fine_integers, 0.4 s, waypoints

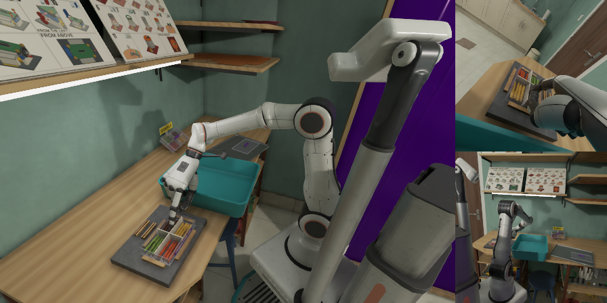R 406 340 52, -4 7 -100, -41 91 8, 0, tips 46 111 134, 41 156 172, 8 57 91, -14 54 84, -31 53 78. Base. Camera -177 585 652, 69 -52 -49, -58 -81 4
40627,33984,5164,6480,-30509,-1221,0,4642,11092,13388,4101,15596,17242,759,5709,9093,-1422,5383,8361,-3084,5285,7765,0,0,0

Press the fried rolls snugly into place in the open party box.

40397,33822,3856,6475,-30526,-1254,0,4644,11089,13381,4077,15563,17278,761,5738,9109,-1404,5343,8316,-3078,5293,7756,14,-24,0
